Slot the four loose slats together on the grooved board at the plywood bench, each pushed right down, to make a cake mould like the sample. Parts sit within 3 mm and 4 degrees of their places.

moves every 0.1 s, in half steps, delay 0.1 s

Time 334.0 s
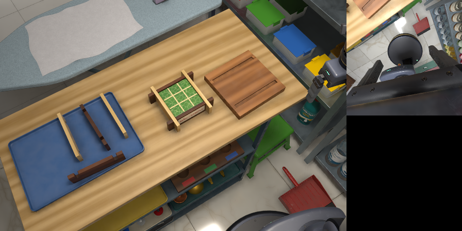C562 R594677358500600501596500530110e594604274

hold
B502504500
B507513500
B513525500
B520536500
B524544500
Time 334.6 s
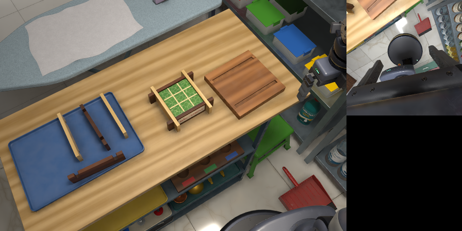C562 R583677360500600501596500530110e583604277

R497500501 B527551501
B528553501
B528551500
B526547500
B521539500
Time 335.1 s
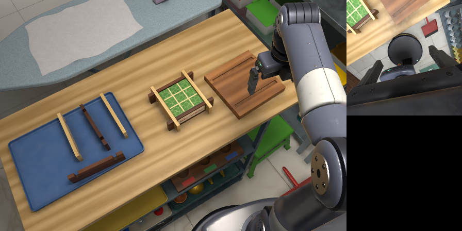C562 R549677367500600501595499530110e552604283

B516530500
B510519500
hold
hold
hold
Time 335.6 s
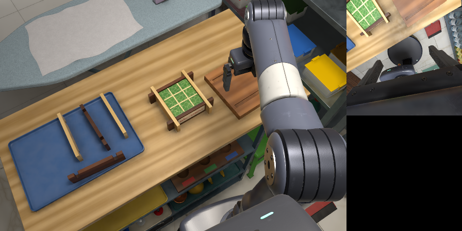C562 R543677368500600501595500530110e542604285

hold
hold
hold
R478508499500498500460
R451520497500496500460
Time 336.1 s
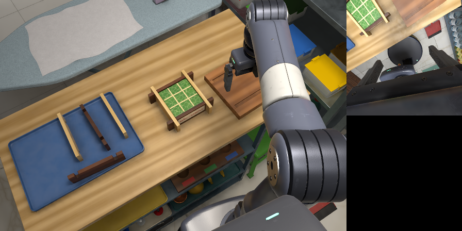C562 R541678368500600501595500530105e542604285

R427530497500494500460
R413536497500494500460
R405538496500494500460
R401540494499492502460
R405538496499492502460
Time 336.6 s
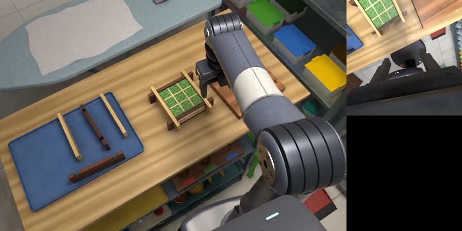C562 R514689367501600500593499537055e539604289

R403540495500494500468
R402540497500494500500
R402538497501492503500
R404538497501492503500
R402540497499492502500
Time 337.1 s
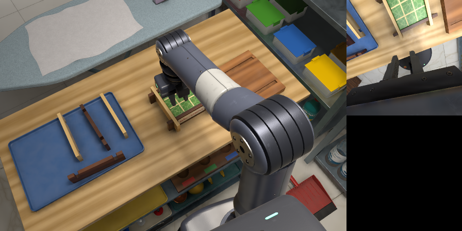C562 R489699366501600501591499542028e529607299

R404538497499494502500
R403538495499494502500
R405538496501492503500
R402540497501492503500
R402538497500494500500
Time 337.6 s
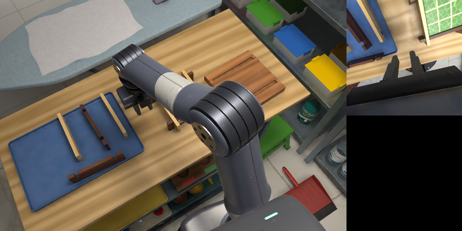C562 R462710365500600500588500548028e514614309

R404538497500494500500
R405538496499492502500
R407538496499492502500
R407538496501492503500
R409538497501494503500
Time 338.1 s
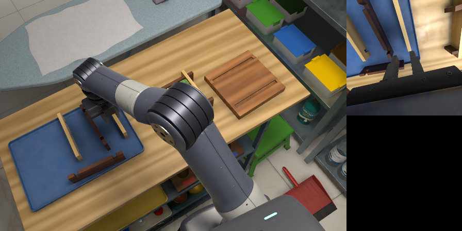C562 R435721365501600500584500554028e495627316

R431534497499496502500
R457530498499496502500
R480516500
R496504500502500501500
hold
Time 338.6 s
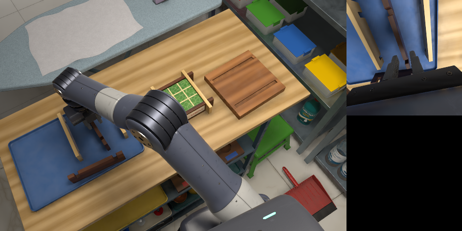C562 R424727364500600500583500556028e487635318

hold
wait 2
R505496498
hold
R504496500
hold
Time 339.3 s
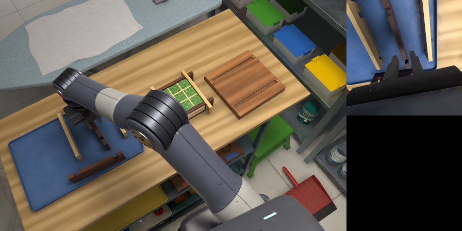C562 R424727364500600500583500556028e487634318

hold
R496520498
R491542500500498500500
R491556500
R496558500
R499552497
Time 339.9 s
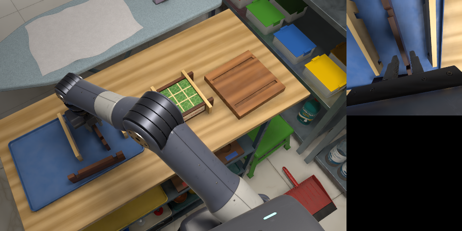C562 R422738365500600500582500557028e483640321

R501542498
R503524499
hold
hold
R503498499499500502472
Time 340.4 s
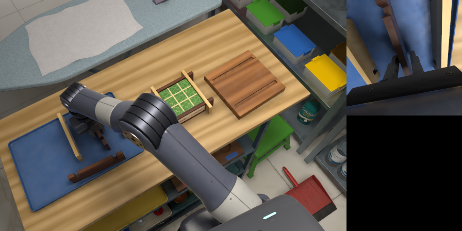C562 R422744365500600500582500557028e481643322

hold
hold
hold
hold
hold
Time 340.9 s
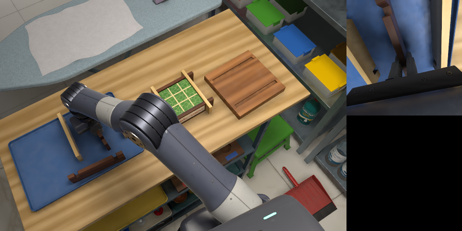C562 R422744365500600500582501557012e482643322

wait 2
R501472498
R503444499
R506416501
R517410506500502500500
R544432520500514500500
R570468535500530500500
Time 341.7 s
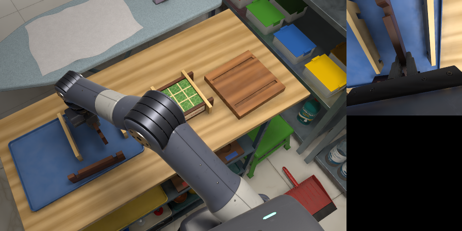C562 R427726367499600500585501553012e489634319

R586490542500536500500
R594496546501536498500
R597498547501536498500
R595498546500536500500
R595498546500538500500
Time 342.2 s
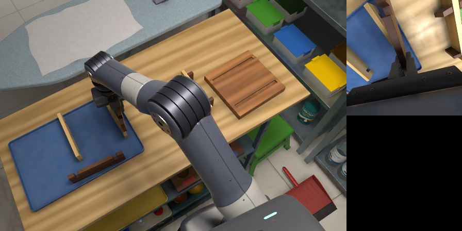C562 R449725378500600500597500525012e502627323

R595498546501538498500
R595498546501536498500
R597498547500536500500
R595498546502536501500
R595500546501538498500
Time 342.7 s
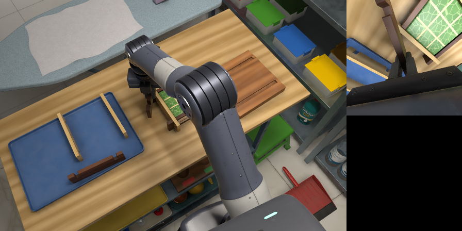C562 R477725392499600500599501486012e514624328

R593500547501536498500
R594498548500536500500
R594498546500536500500
R594498546501536498500
R595498546501536498500
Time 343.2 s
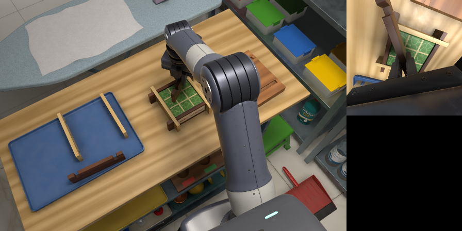C562 R503725406500600499588500452012e525626335

R595498546501536498500
R593500547503538499500
R591500547502538501500
R594500546500536500500
R590504544501534498500
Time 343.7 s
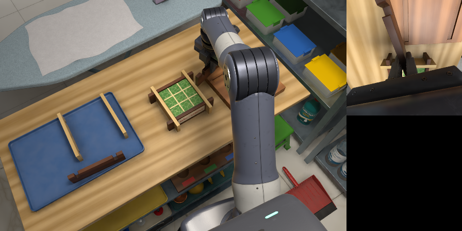C562 R527726417499600500568500427012e536631342

R569518532501526498500
R544534520500516500500
R518542508500508500500
R506542501
R499524497
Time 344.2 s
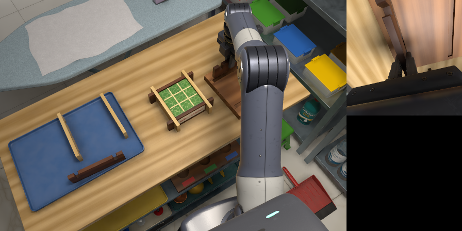C562 R540735424500600499554500416012e541638349

R499506497
hold
hold
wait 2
R499498497
hold
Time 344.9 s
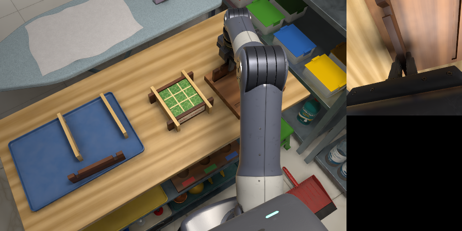C562 R540736424500600500554500416012e541638349

R499498497
hold
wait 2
R504500500510500502500
R505504503519498507500
R507504503523498508500
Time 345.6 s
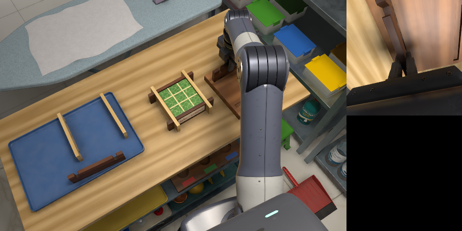C562 R540737425497600509555509417012e542636347

R507506503522500510500
R505508503513500506500
R503508499
R496506494499500502500
R493506490
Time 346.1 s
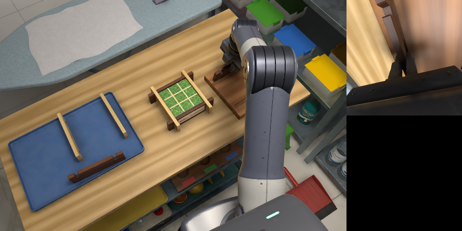C562 R541738425491598516555518418012e544633345

R496506489499500502500
R499506493497500503500
R501506494492500498500
R502506492488500492500
R503508495483500490500
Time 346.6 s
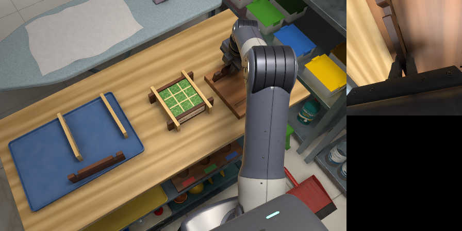C562 R541739424493599510554513417012e544634346

R501510498480498486500
R499506502485500489500
R499504502490500493500
hold
hold
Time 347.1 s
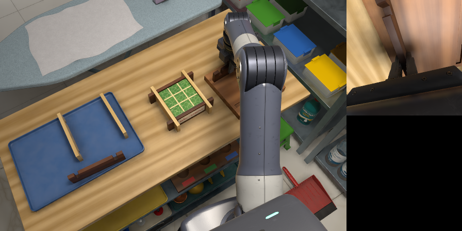C562 R540740425500600500555500416012e541640351

hold
R501498498
hold
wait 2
R501498498500500500516
hold
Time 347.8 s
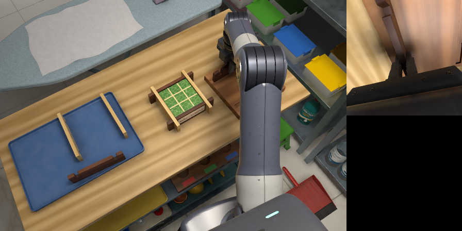C562 R540740425500600500555500416022e541640351

hold
hold
R501490498
R500468500
R495442496
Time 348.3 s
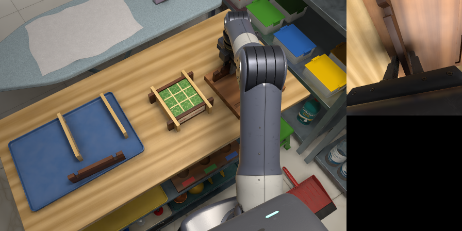C562 R540735425500600500555500416028e541639350

R483424483
R466426469
R441458451500502500500
R422486435
R414498429500502500500
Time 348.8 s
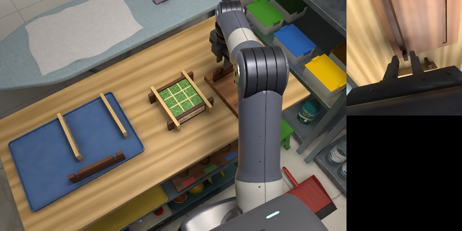C562 R528724415500600500554500416028e536627339

R416500430500504500500
R417502431
R416500430
R417500431498502499500
R417500431500504500500
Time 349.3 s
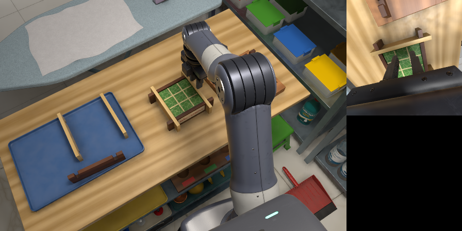C562 R504724396501600500552500415028e526620328

R416502430
R417500431499502502500
R417500431
R418500434500502500500
R417502433500504500500
